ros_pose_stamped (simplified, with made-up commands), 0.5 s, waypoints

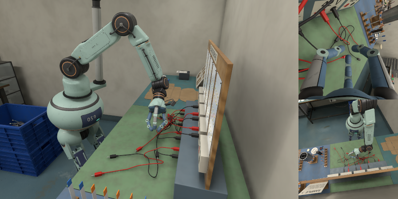R 496 30 111, 34 -73 -60, -66 -64 40, 22, tips 0 -19 147, 16 9 147, -16 10 146. Base. Camera 860 -543 556, -52 75 -40, 82 57 -1
pose: {position: {x: 0.4960, y: 0.0296, z: 0.1112}, orientation: {x: 0.853, y: -0.269, z: 0.301, w: 0.330}}
gripper: {position: 0.0217}
thumb: {thumb_x: 0.0000, thumb_y: -0.0187, thumb_z: 0.1469}
index: {index_x: 0.0164, index_y: 0.0091, index_z: 0.1468}
middle: {middle_x: -0.0165, middle_y: 0.0096, middle_z: 0.1463}
base: {forward: 0.0000, left: 0.0000, turn_left: 0.000}

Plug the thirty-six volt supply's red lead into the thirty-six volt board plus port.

pose: {position: {x: 0.4603, y: 0.0216, z: 0.0518}, orientation: {x: 0.751, y: -0.508, z: 0.180, w: 0.383}}
gripper: {position: 0.0220}
thumb: {thumb_x: 0.0000, thumb_y: -0.0188, thumb_z: 0.1469}
index: {index_x: 0.0167, index_y: 0.0092, index_z: 0.1469}
middle: {middle_x: -0.0168, middle_y: 0.0096, middle_z: 0.1466}
base: {forward: -0.0001, left: 0.0000, turn_left: 0.000}
